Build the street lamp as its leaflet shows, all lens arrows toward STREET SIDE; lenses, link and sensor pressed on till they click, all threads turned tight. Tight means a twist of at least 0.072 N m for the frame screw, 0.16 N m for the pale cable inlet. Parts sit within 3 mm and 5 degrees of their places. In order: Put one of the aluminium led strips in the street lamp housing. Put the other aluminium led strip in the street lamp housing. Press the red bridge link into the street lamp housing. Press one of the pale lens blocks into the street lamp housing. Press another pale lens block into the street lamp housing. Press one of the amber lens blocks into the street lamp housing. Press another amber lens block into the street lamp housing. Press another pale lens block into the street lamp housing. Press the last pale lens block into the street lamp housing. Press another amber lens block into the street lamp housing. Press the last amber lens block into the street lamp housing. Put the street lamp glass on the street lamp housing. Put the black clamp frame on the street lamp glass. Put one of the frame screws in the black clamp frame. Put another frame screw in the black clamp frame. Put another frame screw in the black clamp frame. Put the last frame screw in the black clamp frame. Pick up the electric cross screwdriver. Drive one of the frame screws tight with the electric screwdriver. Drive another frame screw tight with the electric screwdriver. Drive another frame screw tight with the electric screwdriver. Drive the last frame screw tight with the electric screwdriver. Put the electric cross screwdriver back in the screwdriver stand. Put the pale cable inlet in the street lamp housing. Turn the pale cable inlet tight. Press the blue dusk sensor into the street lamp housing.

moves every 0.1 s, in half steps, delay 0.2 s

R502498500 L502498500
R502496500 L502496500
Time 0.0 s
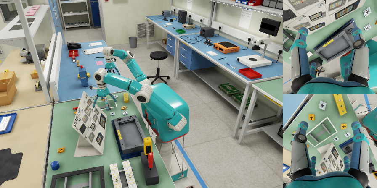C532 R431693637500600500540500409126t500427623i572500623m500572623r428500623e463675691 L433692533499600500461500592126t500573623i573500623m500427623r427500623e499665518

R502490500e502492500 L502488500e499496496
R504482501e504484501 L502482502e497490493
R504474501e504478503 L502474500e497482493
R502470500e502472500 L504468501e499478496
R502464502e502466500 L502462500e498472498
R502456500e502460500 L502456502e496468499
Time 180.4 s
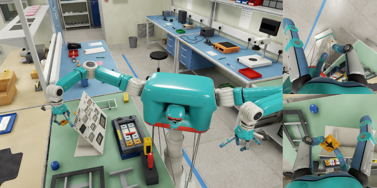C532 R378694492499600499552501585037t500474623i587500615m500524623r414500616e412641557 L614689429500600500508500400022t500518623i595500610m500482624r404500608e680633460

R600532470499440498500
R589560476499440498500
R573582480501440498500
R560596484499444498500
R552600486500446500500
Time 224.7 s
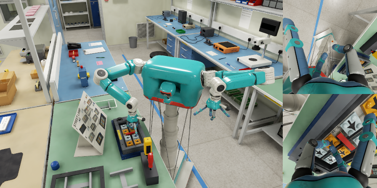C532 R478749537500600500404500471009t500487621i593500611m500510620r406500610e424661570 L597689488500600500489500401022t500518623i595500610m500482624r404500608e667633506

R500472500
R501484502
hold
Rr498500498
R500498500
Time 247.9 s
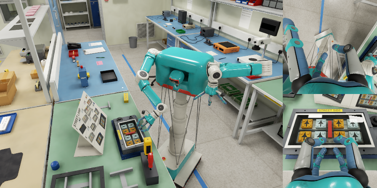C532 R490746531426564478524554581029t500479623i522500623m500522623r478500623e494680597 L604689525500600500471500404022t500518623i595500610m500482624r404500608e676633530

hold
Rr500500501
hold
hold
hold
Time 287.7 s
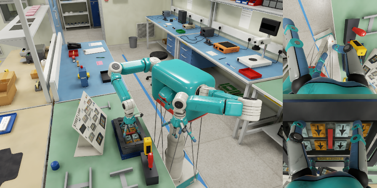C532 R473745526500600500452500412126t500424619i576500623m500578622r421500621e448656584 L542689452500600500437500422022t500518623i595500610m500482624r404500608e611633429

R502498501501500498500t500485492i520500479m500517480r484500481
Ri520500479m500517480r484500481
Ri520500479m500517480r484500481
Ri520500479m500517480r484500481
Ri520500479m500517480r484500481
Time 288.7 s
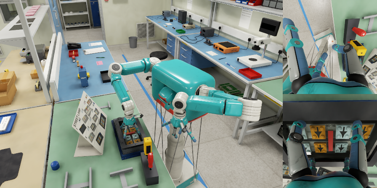C532 R474747527503600501452502412126t500424619i576500623m500578622r421500621e448658584 L542689452500600500437500422022t500518623i595500610m500482624r404500608e611633430

Ri520500479m500517480r484500481
Ri520500479m500517480r484500481
Rt500484492i520500479m500517480r484500481
Ri520500479m500517480r484500481
Ri520500479m500517480r484500481
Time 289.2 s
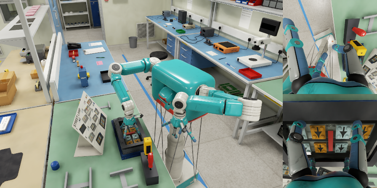C532 R474747527503600501452502412126t500424620i576500623m500578622r421500621e448658584 L542689452500600500437500422022t500518623i595500610m500482624r404500608e611633430

Rt500484491i520500479m500517480r484500481
Rt500484490i520500479m500517480r484500481
Rt500483490i520500479m500517480r484500481
Rt500483490i520500479m500517480r484500481
Rt500483490i520500479m500517480r484500481
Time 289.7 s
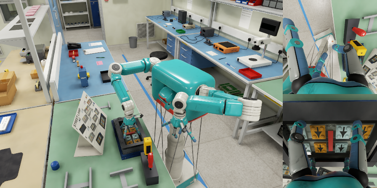C532 R474747527503600501452502412126t500424620i576500623m500578622r421500621e448658584 L542689452500600500437500422022t500518623i595500610m500482624r404500608e611633430

Rt500482489i520500479m500517480r484500481
Ri520500479m500517480r484500481
Ri520500479m500517480r484500481
Ri520500479m500517480r484500481
Rt500482489i520500479m500517480r484500481
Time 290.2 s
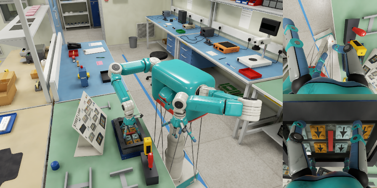C532 R474747527503600501452502412126t500424620i576500623m500578622r421500621e448658584 L542689452500600500437500422022t500518623i595500610m500482624r404500608e611633430

Ri520500479m500517480r484500481
Ri520500479m500517480r484500481
Ri520500479m500517480r484500481
Ri520500479m500517480r484500481
Ri520500479m500517480r484500481
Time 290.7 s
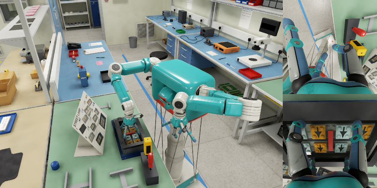C532 R474747527503600501452502412126t500424619i576500623m500578622r421500621e448658584 L542689452500600500437500422022t500518623i595500610m500482624r404500608e611633430

Rt500481490i520500479m500517480r484500481
Rt500481489i520500479m500517480r484500480
Ri520500479m500517480r484500481
Ri520500479m500517480r484500481
Ri520500479m500517480r484500481
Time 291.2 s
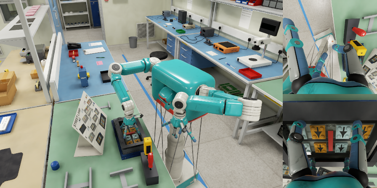C532 R474747527503600501452502412126t500424620i576500623m500578622r421500621e448658584 L542689452500600500437500422022t500518623i595500610m500482624r404500608e611633430

Ri520500479m500517480r484500481
Rt500480488i520500479m500517480r484500480
Ri520500479m500517480r484500481
Ri520500479m500517480r484500481
Ri520500479m500517480r484500481
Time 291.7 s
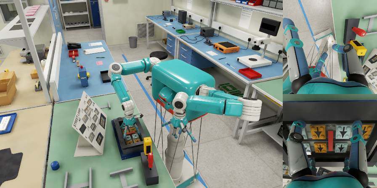C532 R474747527503600501452502412126t500424619i576500623m500578622r421500621e448658584 L542689452500600500437500422022t500518623i595500610m500482624r404500608e611633430

Ri520500479m500517480r484500481
Rt500479488i520500479m500517480r484500481
Ri520500479m500517480r484500481
Rt500479487i520500479m500517480r484500480
Ri520500479m500517480r484500481
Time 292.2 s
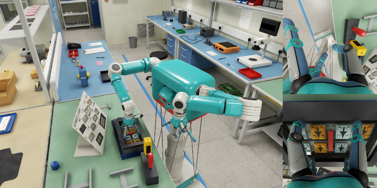C532 R474747527503600501452502412126t500424620i576500623m500578622r421500621e448658584 L542689452500600500437500422022t500518623i595500610m500482624r404500608e611633430

Ri520500479m500517480r484500481
Rt500478486i520500479m500517480r484500481
Ri520500479m500517480r484500481
Rt500478486i520500479m500517480r484500481
Rt500477485i520500479m500517480r483500481
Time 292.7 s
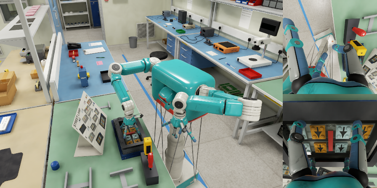C532 R474747527503600501452502412126t500424620i576500623m500578622r421500621e448658584 L542689452500600500437500422022t500518623i595500610m500482624r404500608e611633430

Ri520500479m500517480r483500481
Rt500477484i520500479m500517480r483500480
Rt500476484i520500479m500517480r483500481
Rt500476484i520500479m500517480r484500481
R500500500t500476484i520500479m500517480r484500481
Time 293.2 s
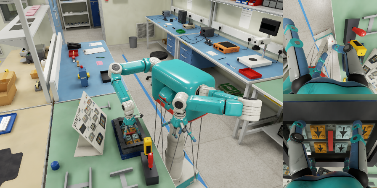C532 R474747527503600501452502412126t500424619i576500623m500578622r421500621e448658584 L542689452500600500437500422022t500518623i595500610m500482624r404500608e611633430

R500504500i520500479m500517480r483500481
R502506501t500475483i520500479m500517480r484500480
R502502501i520500479m500517480r484500481
Ri520500479m500517480r484500481
Ri520500479m500517480r484500481
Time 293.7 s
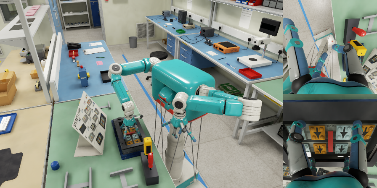C532 R473749527503600501452502412126t500424619i576500623m500578622r421500621e448659584 L542689452500600500437500422022t500518623i595500610m500482624r404500608e611633430

Ri520500479m500517480r484500481
Rt500474483i520500479m500517480r484500481
Ri520500479m500517480r484500481
Rt500474482i520500479m500517480r483500480
Rt500491496i509500493m500506494r495500495
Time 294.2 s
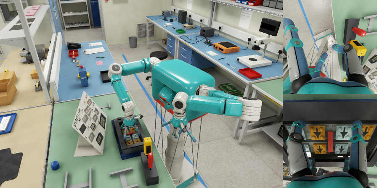C532 R473749527502600500452502412126t500424619i576500623m500578622r421500621e448659584 L542689452500600500437500422022t500518623i595500610m500482624r404500608e611633430

Rt500493497i507500494m500505495r496500496
Rt500496499i503500496m500501497r500500498
Rt500501502i498500501m500498501r503500501
Rt500504503i495500503m500496503r505500503
Rr505500503
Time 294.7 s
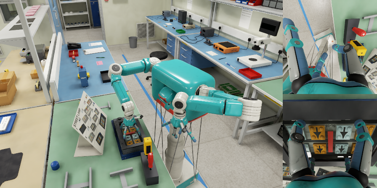C532 R473749526502600501452502412126t500423620i578500620m500577620r422500620e448659584 L542689452500600500437500422022t500518623i595500610m500482624r404500608e611633430

R502498501m500496502
hold
Rm500497501r502500501
hold
R502494501r502500501
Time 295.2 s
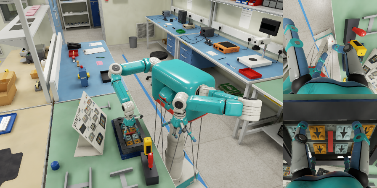C532 R473748527502600500452502412126t500427623i573500623m500574622r426500622e448659584 L542689452500600500437500422022t500518623i595500610m500482624r404500608e611633430

R502486501m500497501
R500476500m500498501
R501470503t500504500i496500500m500496500r504500500
R495468520500508500500t500512500i488500500m500488500r512500500
R487470544500518500500t500512500i488500500
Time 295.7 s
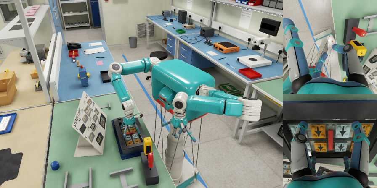C532 R473745527502600501452502412126t500427623i573500623m500572623r427500623e448657584 L542689452500600500437500422022t500518623i595500610m500482624r404500608e611633430

R478482575500532500500t500510500i489500500m500489500r511500500
R470494603499542502500t500507500i489500500m500489500r511500500
R467502616500548500500t500506500i488500500m500489500r511500500e479480604
R466502617500550500500t500505500i488500500m500489500r511500500
R467500616500550500500t500505500i488500500m500489500r511500500
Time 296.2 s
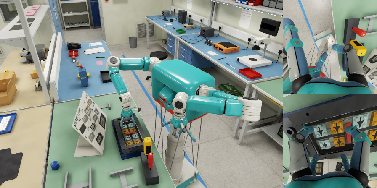C532 R468741545502600499431501427099t500442623i556500623m500555624r444500624e443651599 L542689452500600500437500422022t500518623i595500610m500482624r404500608e611633430

R467500616502548501500t500507500i488500500m500489500r511500500
R466502617502548501500t500508500i488500500m500488500r511500500
R466502617502548501500t500509500i488500500m500488500r512500500e523490620
R468502618502548501500t500509500i488500500m500488500r512500500e534488617
R469500617500548500500t500510500i488500500m500487500r513500500e545490614
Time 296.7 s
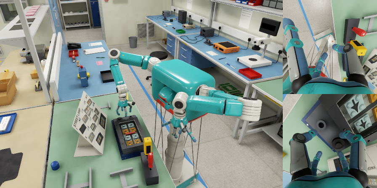C532 R458742575501600499406501466074t500452623i539500623m500539624r460500624e443648631 L542689452500600500437500422022t500518623i595500610m500482624r404500608e611633430

R473500617500550500500t500512500i487500500m500487500r513500500
R477502619502548501500t500512500i487500500m500487500r513500500
R485502622502548501500t500513500i489500500m500488500r512500500
R491500619502548501500t500513499i494500499m500493499r507500499
R499502621502550501500t500513499i496500499m500495499r505500499
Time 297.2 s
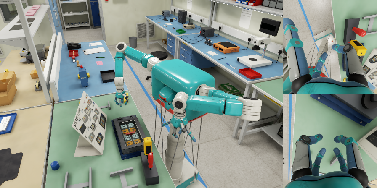C532 R451743607500600499401500510040t500469624i522500624m500522624r477500624e456645662 L542689452500600500437500422022t500518623i595500610m500482624r404500608e611633430

R508502622503550499500t500503499i494500498m500494498r506500498
R523502617500548500500t500504497i489500495m500489495r512500495
R535502603500544500500t500504500i499500500m500500501r501500500
R533512576502532501500t500505499i496500498m500496498r504500498
R521524546502520501500t500508497i492500496m500492495r508500495
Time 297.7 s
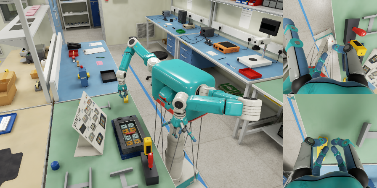C532 R453744639500600499415500553017t500481621i511500621m500511621r489500621e480643683 L542689452500600500437500422022t500518623i595500610m500482624r404500608e611633429

R508520521501510498500t500501501i504500502m500504501r496500502
Rt500501500i499500500m500499500r502500500
R502498501t500496503i507500504m500507504r493500504
Rt500499501i505500502m500505502r495500502
hold
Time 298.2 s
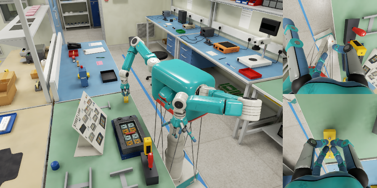C532 R457748647500600500423500564012t500486622i511500621m500511621r489500621e487642687 L542689452500600500437500422022t500518623i595500610m500482624r404500608e611633430

Rt500500501
hold
hold
hold
R501518498
R500538496501500503500
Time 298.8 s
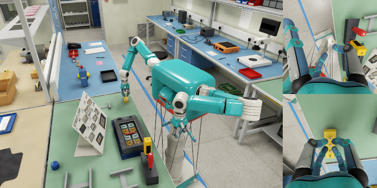C532 R457748647500600500423500564018t500484623i516500623m500516623r484500623e487642687 L542689452500600500437500422022t500518623i595500610m500482624r404500608e611633430

R500544496
R501534498
R502518501
hold
hold
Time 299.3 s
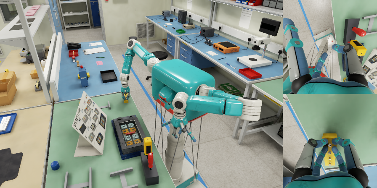C532 R457757647499600500423499564018t500485623i516500623m500516623r484500623e479645683 L542689452500600500437500422022t500518623i595500610m500482624r404500608e611633430

Rt500499500
Rt500505500i495500500m500495500r505500500
hold
hold
Rt500505500i495500500m500495500r505500500
Rt500505500i495500500m500495500r505500500
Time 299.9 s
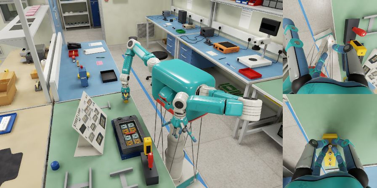C532 R457757646499600500423499564012t500488623i513500623m500513623r487500623e479645683 L542689452500600500437500422022t500518623i595500610m500482624r404500608e611633430

Rt500503500i495500500m500499500r505500500
Ri498500499m500497499r503500499
Rt500505497i493500496m500492496r508500496
R500502500t500508494i488500492m500486492r512500492
Rt500509494i487500492m500484491r514500491
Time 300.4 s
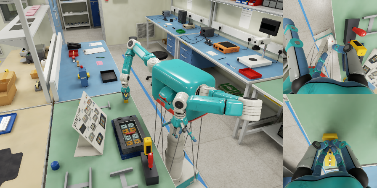C532 R457757647499600500423499564006t500491624i509500624m500511624r490500624e479645683 L542689452500600500437500422022t500518623i595500610m500482624r404500608e611633430

hold
Rm500486492
Ri489500494
hold
hold
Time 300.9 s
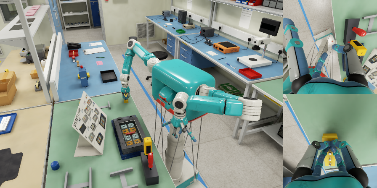C532 R457757647499600500423499564004t500493622i508500622m500510623r491500623e479645683 L542689452500600500437500422022t500518623i595500610m500482624r404500608e611633430

R500496500
R500492500
R500486500
R500482500
R500476500
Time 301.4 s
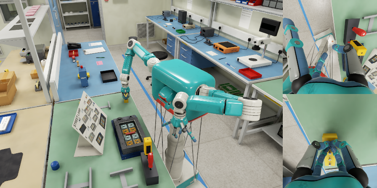C532 R457757647499600500423499564004t500493622i508500622m500510623r491500623e479645683 L542689452500600500437500422022t500518623i595500610m500482624r404500608e611633430

R502472497
R503462480498492499500
R502452459498484499500
R501446428500474500500
R501448402500466500500
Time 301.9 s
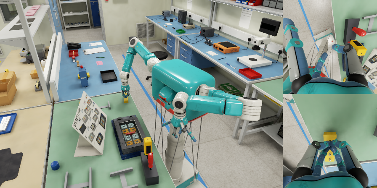C532 R457750645499600500422500562004t500493622i508500622m500510623r491500623e484643685 L542689452500600500437500422022t500518623i595500610m500482624r404500608e611633430

R501456386500460500500
R503466383500458500500
R505480381500458500500t500507496i489501494m499485491r514501492
R504490378498460499500i489501494m499485491r514501492
R505496377498460499500i489501494m499485491r514501492
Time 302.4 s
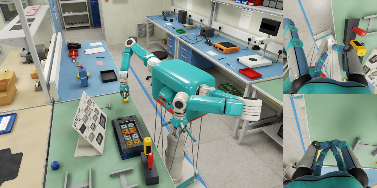C532 R457738620499600500406499535004t500493622i508500622m500510623r491500623e472644678 L542689452500600500437500422022t500518623i595500610m500482624r404500608e611633430

R507496378500460500500i489501494m499485491r514501492
R506498379500460500500i489501494m499485491r514501492
R504498378500460500500i489501494m499485491r514501492e442510376
R504498378498460499500i489502494m499485491r514502492e457508375
R506496379498460499500i490502494m499485491r514502492e470510381
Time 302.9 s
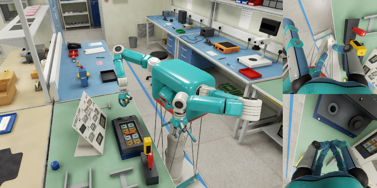C532 R459737587500600500400500498004t500493622i508500622m500510623r491500623e448649650 L542689452500600500437500422022t500518623i595500610m500482624r404500608e611633430

R505496381499460502500i490502494m499485491r514502492e481512381
R505498381499458502500i490502494m499485491r514502492
R504496378500458500500i490502494m498485491r514502492
R504496378498460499500i490502494m498485491r514502492
R505498381497460501500t500507497i490502495m498485491r514502492
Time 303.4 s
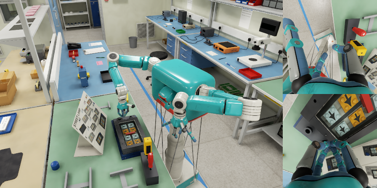C532 R460737558500600500406500465004t500493622i508500622m500510623r491500623e441652617 L542689452500600500437500422022t500518623i595500610m500482624r404500608e611633430

R505498381499460502500i490502495m498485491r514502492
R505496381499460502500i490502495m498485491r514502492
R504496378499460502500i490502494m498485491r514502492
R503496383500460500500i490502494m498485491r514502492
R503498392500464500500i490502494m498485491r514502492
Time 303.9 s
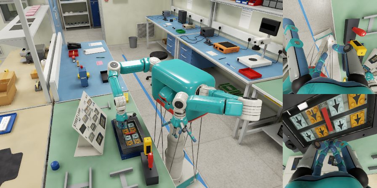C532 R461737522501600500429500430004t500493623i508500623m500510623r491500623e446658588 L542689452500600500437500422022t500518623i595500610m500482624r404500608e611633430

R502508419499472502500i490502495m498485491r514502492
R502518450499482502500i490502495m498485491r514502492
R499514478i490502495m498485491r514502492
R499502495497498501500i490502494m498485491r514502492
Ri490502494m498485491r514502492
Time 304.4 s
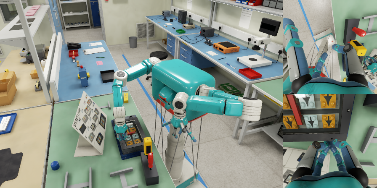C532 R462739497501600501452501412004t500493623i508500623m500510623r491500623e459666567 L542689452500600500437500422022t500518623i595500610m500482624r404500608e611633430

Ri490502494m498485491r514502492
R502500501i490502495m498485491r514502492
R503510502501500503500i490502495m498485491r514502492
R505520503i490502495m498485491r514502492
R503522502i490502494m498485491r514502491
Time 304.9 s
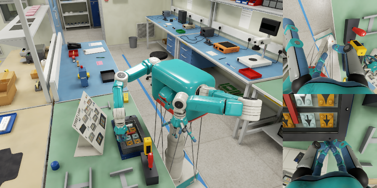C532 R461740496501600499453500412004t500493623i508500622m500510623r491500623e460666566 L542689452500600500437500422022t500518623i595500610m500482624r404500608e611633430

R501518503i490502494m498485491r514502492
Ri490502494m498485491r514502492
R502500501i490502494m498485491r513502492
Ri490502494m498485491r513502492
Ri490502494m498485491r513502492
